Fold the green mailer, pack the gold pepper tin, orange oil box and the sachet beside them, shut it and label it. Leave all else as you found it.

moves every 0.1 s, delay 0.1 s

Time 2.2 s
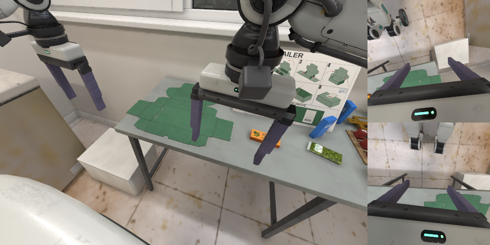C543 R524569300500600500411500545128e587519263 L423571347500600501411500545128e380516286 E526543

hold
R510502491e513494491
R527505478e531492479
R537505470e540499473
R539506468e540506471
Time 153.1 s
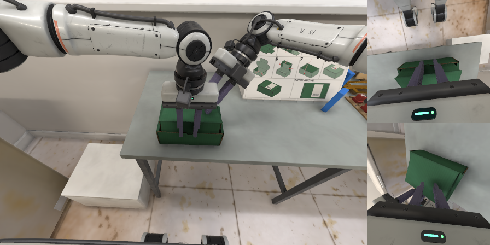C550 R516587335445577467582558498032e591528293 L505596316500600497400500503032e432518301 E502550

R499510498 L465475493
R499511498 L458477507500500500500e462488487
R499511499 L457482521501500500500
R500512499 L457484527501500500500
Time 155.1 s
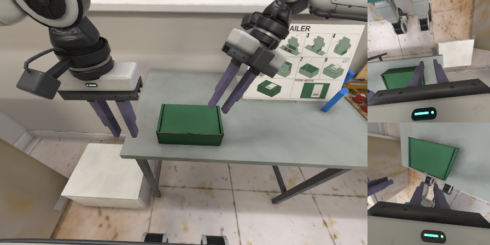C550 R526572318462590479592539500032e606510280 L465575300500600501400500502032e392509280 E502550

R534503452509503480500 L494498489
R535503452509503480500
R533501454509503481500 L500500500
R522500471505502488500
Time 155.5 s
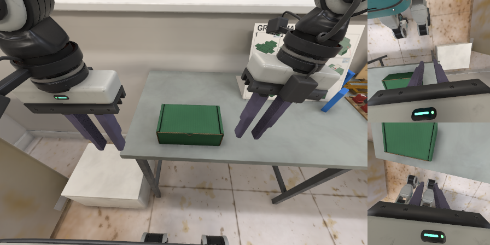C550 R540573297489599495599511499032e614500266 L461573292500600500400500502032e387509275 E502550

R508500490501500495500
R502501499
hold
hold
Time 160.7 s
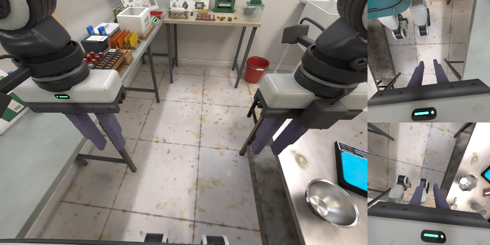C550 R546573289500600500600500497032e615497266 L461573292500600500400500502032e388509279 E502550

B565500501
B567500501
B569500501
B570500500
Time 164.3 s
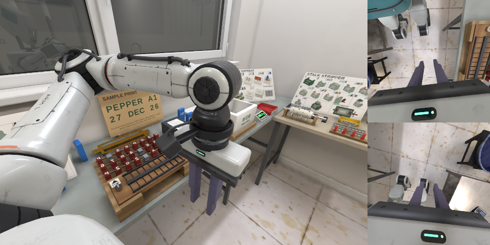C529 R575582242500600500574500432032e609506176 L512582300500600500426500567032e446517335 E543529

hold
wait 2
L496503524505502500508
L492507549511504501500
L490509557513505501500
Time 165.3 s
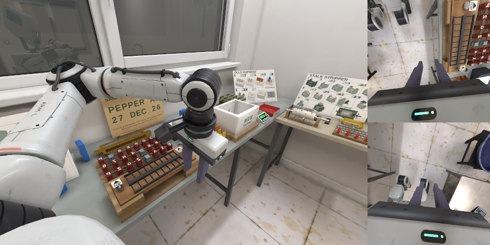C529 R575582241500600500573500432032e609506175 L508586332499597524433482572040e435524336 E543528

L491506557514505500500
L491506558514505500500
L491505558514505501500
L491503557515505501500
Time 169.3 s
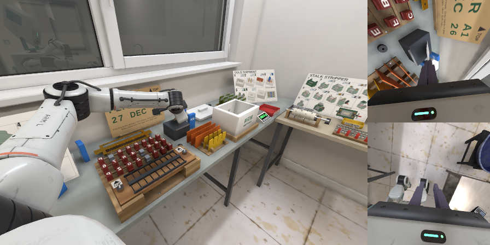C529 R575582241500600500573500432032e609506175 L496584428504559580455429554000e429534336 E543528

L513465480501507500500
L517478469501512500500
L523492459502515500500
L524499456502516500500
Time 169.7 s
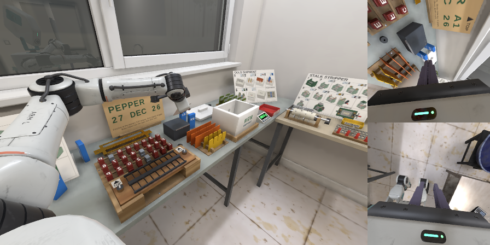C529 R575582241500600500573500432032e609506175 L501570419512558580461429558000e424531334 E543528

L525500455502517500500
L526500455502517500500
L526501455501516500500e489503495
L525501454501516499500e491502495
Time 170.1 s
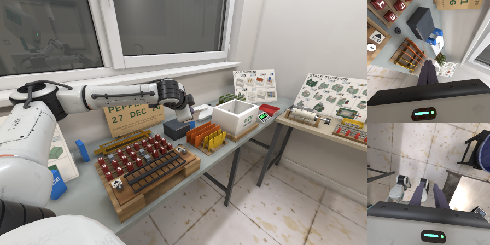C529 R575582241500600500573500432032e609506175 L512569399532555577476426563000e417534331 E543528

L525501454502517499500e491503495
L525501454502517500500e494502497
L524500454502517500500e498502498
L524499454502516500500e498499499
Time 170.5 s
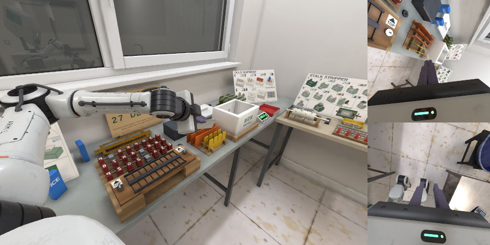C529 R575582241500600500573500432032e609506175 L525569375553552567494424565000e413535329 E543528

L524500454501516500500
L525500453501517500500
L524500453502517500500
L523501453502517500500
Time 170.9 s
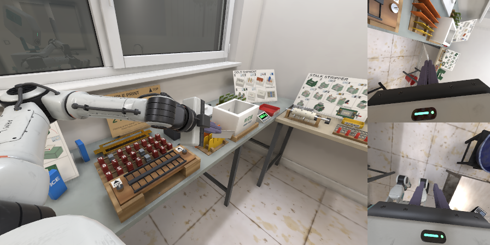C529 R575582241500600500573500432032e609506175 L534569357566551555508422562000e414534329 E543528

L523500453502517499500
L523500452501517500500
L523500452500518501500e516489506
L523500453500518501500e518487506
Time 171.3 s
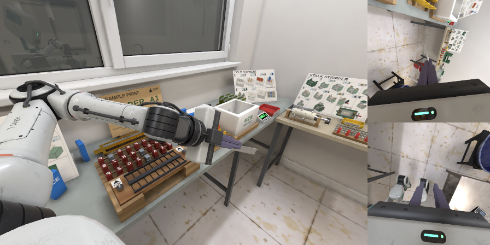C529 R575582241500600500573500432032e609505175 L544569336578550538523420556000e419532331 E543528

L523500452501518501500e521488507
L522500452501517500500e524490507
L520500455501516500500e525490506
L512500472501510500500
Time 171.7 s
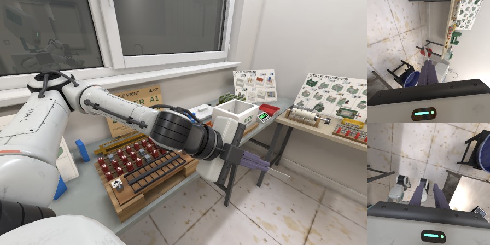C529 R575582241500600500573500432032e609506175 L554569315585551517538420546000e429527334 E543528

hold
L500500500
hold
hold
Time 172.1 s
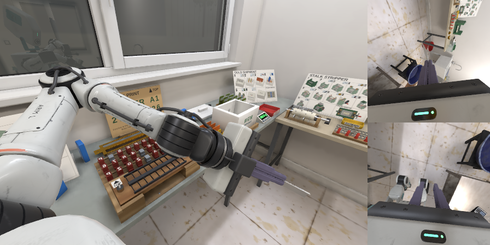C529 R575582241500600500573500432032e609506175 L557570307586551510542420542000e433525335 E543528

B500500504
B500500508
B499500506
B497500502
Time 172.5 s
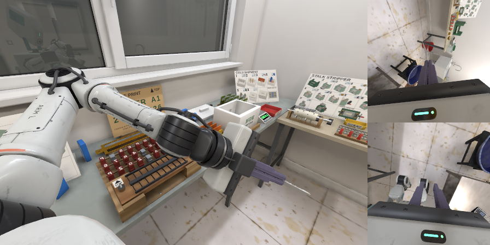C529 R575582241500600500573500432032e609506175 L557570307586550510542420542000e433525335 E543528

B492500500
B484500500
B476500499
B469500499
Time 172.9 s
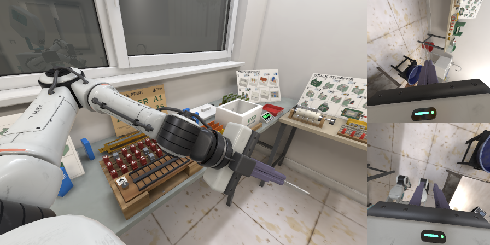C529 R575582241500600500573500432032e609506175 L557570307586551510543420542000e433525335 E543528

B462500499
B456500500
B450500500
B445500499
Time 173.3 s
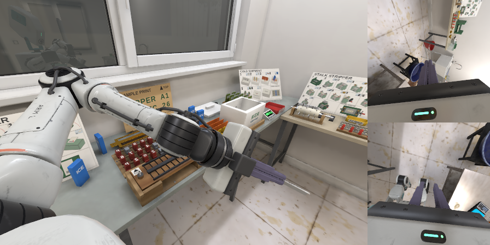C529 R575582241500600500573500432032e609506175 L557570307586551510542420542000e433525335 E543528

B441500499
B438500499
B435500499
B432500499
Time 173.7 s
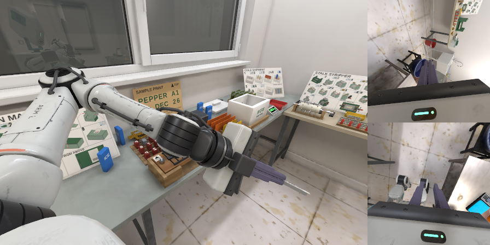C529 R575582241500600500573500432032e609506175 L557570307586550510542420542000e433525335 E543528

B431500499
B430500499
B430500499
B432500499
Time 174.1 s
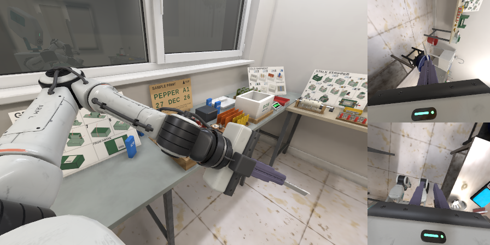C529 R575582241500600500573500432032e609506175 L557570307586550510542420542000e433526335 E543528

B434500499
B437500499
B440500499
B444501499
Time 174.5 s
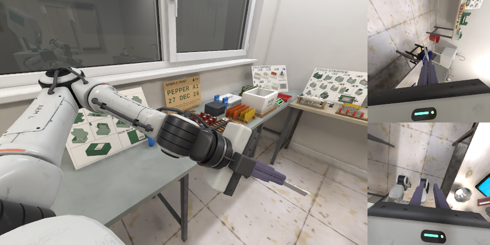C529 R575582241500600500573500432032e609506175 L557570307586550510542420542000e433526336 E543528

B450501499
B455500499
B461499499
B468500500
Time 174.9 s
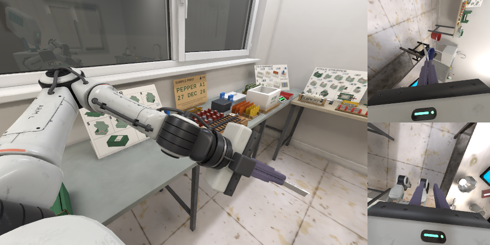C529 R575582241500600500573500432032e608506173 L557570307586550510542420542000e432526334 E543528

B475500500
B482500500
B490500500
hold
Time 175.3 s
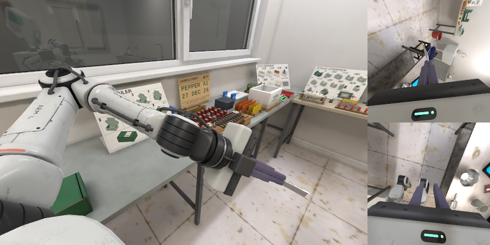C529 R575582241500600500573500432032e609506175 L557570308586550510542420542000e433526336 E543528

B500500504
B500500509
B499500516
B499500522
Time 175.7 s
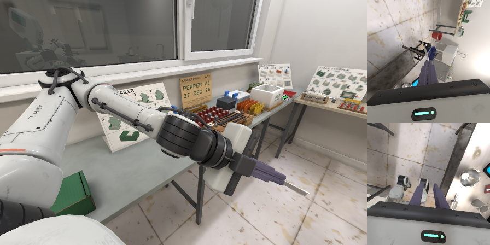C529 R575582241500600500573500432032e609506175 L557570307586551510542420542000e433525335 E543528

B500500528
B500500533
B500500538
L499500500 B500500544
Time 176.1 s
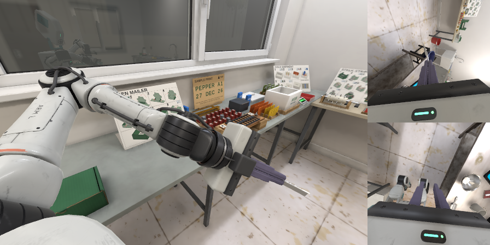C529 R575582241500600500573500432032e609506175 L557570307586550510542420542000e433525335 E543528

R500500501 B500500549
B500500554
B500500558
B500500562
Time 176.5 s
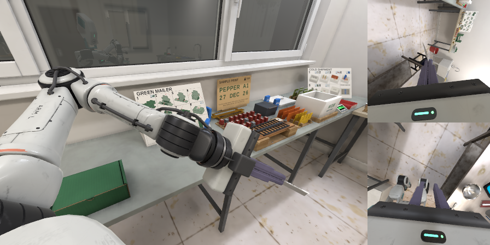C529 R575582242500600500573500432032e610506178 L557570307586550510542420542000e430526334 E543528

R499500500 L500500501 B500500566
B500500570
L499500500 B500500573
B500500576
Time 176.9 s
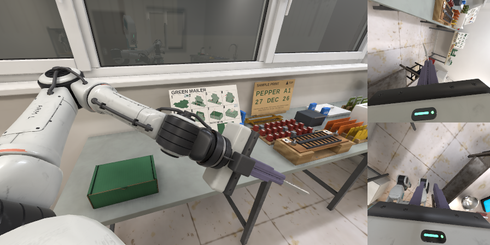C529 R575582242500600500573500432032e609505175 L557570308586550510542420542000e432526335 E543528

B500500578
B500500579
B500500581
B500500583
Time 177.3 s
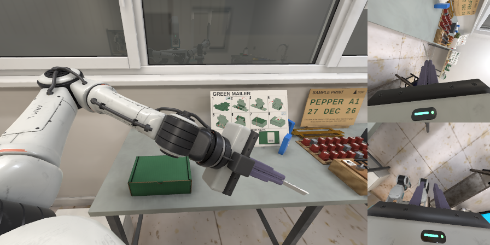C529 R575582242500600500573500432032e609505176 L556570308586550510542420542000e432526335 E543528

B500500583
B500500583
B500500583
B500500583
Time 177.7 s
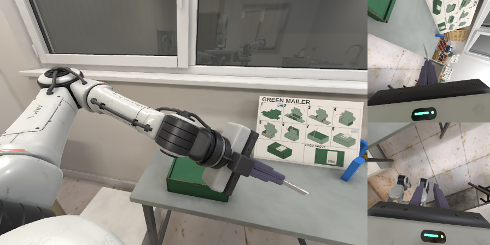C529 R575582242500600500573500432032e610505179 L556570308586550510542420542000e428526333 E543528

B500500581
B500500579
B500500578
B500500576
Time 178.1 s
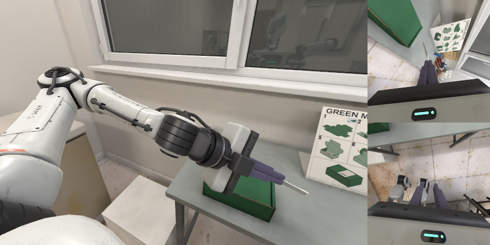C529 R575582242500600500573500432032e609505176 L556570308586550510542420542000e432526335 E543528

B500500573
B500500569
B500500566
B500500562
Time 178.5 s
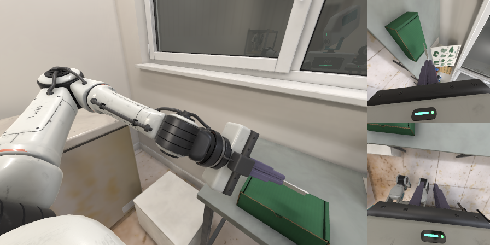C529 R575582242500600500573500432032e610505179 L556570308586550510542420542000e429526334 E543528

B500500558
B500500553
L501500500 B500500548
B500500544
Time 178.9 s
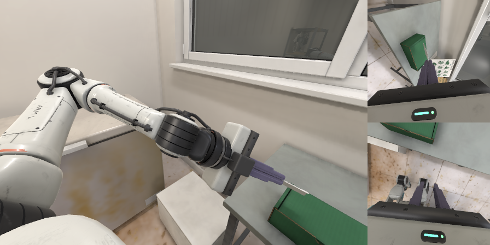C529 R575582242500600500573500432032e609505176 L557570308586550510542420542000e432526335 E543528

B500500539
B500500533
B500500527
R501500499 B500500521
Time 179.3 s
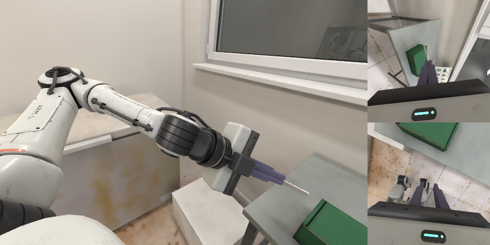C529 R575582242500600500573500432032e609505175 L557570308586550510542420542000e433526335 E543528

B500500515
L501500499 B500500509
B500500504
hold
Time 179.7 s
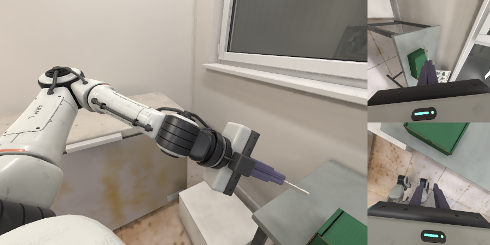C529 R575582241500600500573500432032e609506175 L557570307586550510542420542000e433526335 E543528

hold
E498501
E484506
E458515
E425526
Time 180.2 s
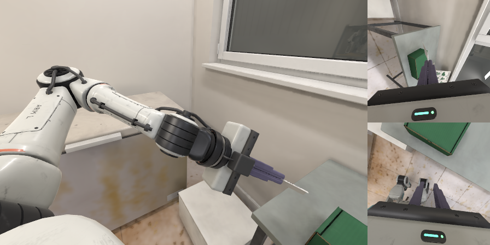C530 R574582244500600500576500435032e611505179 L554569309585550513541420544000e429525333 E541529

E394536
E371543
E360547
E361547
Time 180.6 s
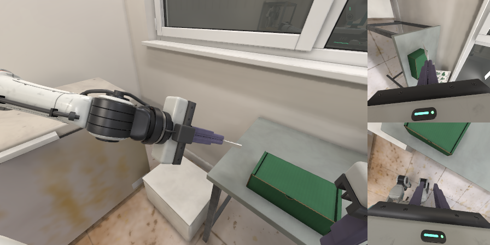C537 R562579271500600500595500468032e620502225 L518566324574550544521420556000e394522299 E519537

E375542
E400534
E435522
hold
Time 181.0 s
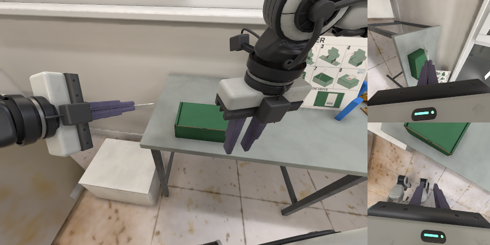C549 R525574300500600500596500528032e600497295 L460561318536550579486420558000e372517227 E484549

hold
hold
hold
hold
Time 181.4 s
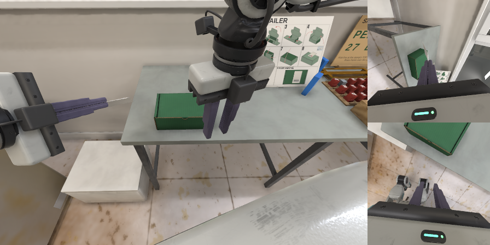C550 R520573302500600500594500535032e595497302 L453561315530550581481420557000e372517217 E480550

hold
R500500504500501500497 L503501502
R498500523500503500497 L518505513503503501500
R495500543500506500500 L534510524506506501500
R494500553500508500500 L542513529506508501500
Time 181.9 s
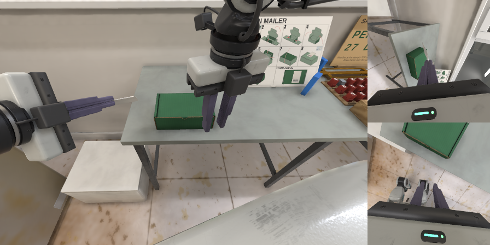C550 R519573309500600500595500532029e594498303 L459562319532548582484418555000e373517222 E480550

R495499554500508500500e487503508 L543513529506508501500
R494499553501508500500 L543512528507507501500
R494499553501508500500 L542512528507507500500e523520542
R494499554501508500500 L542512528507508500500e526520538
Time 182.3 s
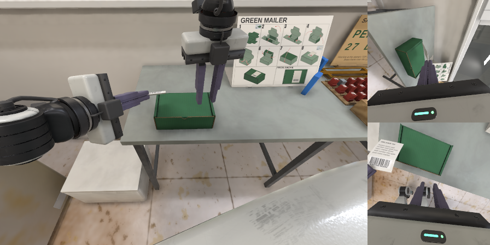C550 R517573332500600499598500519029e588500307 L478568332541541582491413548000e382523244 E480550

R494499554501508500500 L542513528508508501500
R492502553501508500500 L541516526510507501500
R489505549502508500500 L537520522513507501500
R483516533502505500500 L523525509518505502500
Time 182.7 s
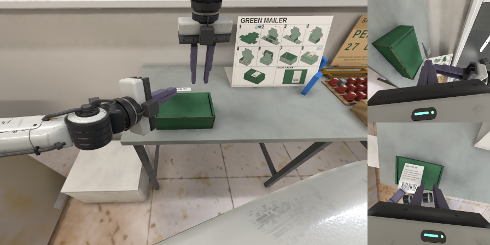C550 R514573356500600499600500507029e577503313 L496575344550531581497407537000e393535260 E480550

R477526517 L509528496523502501500
R480523508501501500500 L502523492519500500500e504561482
R491511503 L500511495509500500500e503527490
hold
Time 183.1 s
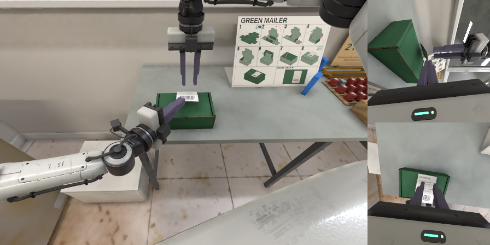C550 R506582363501600499600499503029e565509317 L501584343552509585499401511000e398562258 E480550

R500500500501500501500
L499501500
hold
R500505500 L502501499
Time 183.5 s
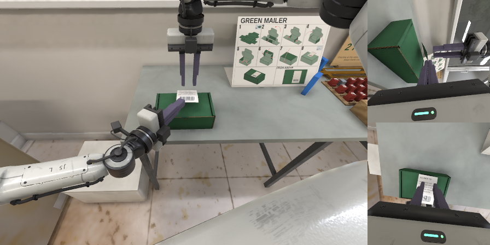C550 R506582363500600500600500503029e565509317 L501585343552509585499401511000e398563257 E480550

R499513499500501500500 L507501498
R499519499 L508505498
R500520500 L504511499499500500500
R500519500 L500515500497500500500
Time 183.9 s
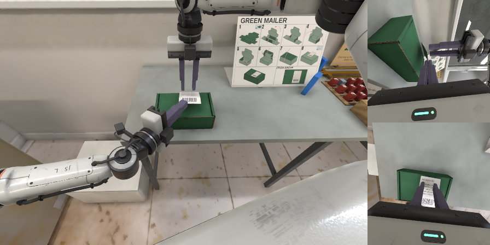C550 R505588363500600500600500502029e565511318 L503586342552509585499401511000e399565258 E480550

R500518500 L500515499495500500500
R500516500 L500512499494500500500
R500513500 L500509499494500500500
R500509500 L500505500
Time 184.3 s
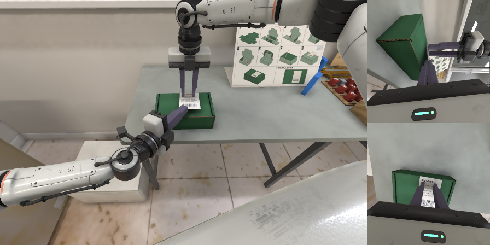C550 R506596363500600500600500502029e565514319 L503592342552515584499402518000e400566258 E480550

R500507500 L500502500
R500505500 L500501500499500500500
hold
hold
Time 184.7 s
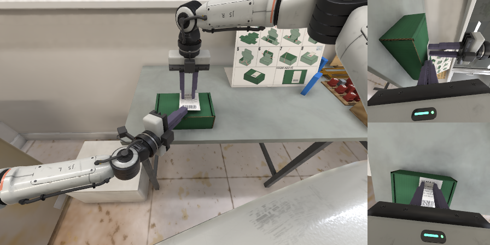C550 R505598363500600500600500502029e565515320 L503593342552517584499402521000e400565258 E480550

hold
hold
L500497500500500500510
L500495500
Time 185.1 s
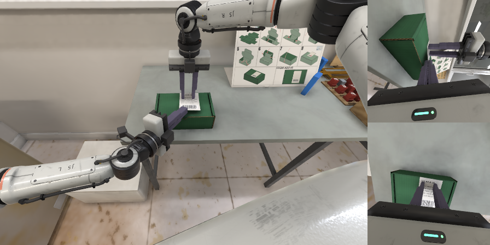C550 R506597363500600501600500502029e565515320 L503593342552517584499402521000e400565258 E480550

L500496500
L500498498499500500500
L501498487492501500500e495482504
L500499475485500499500e491469506
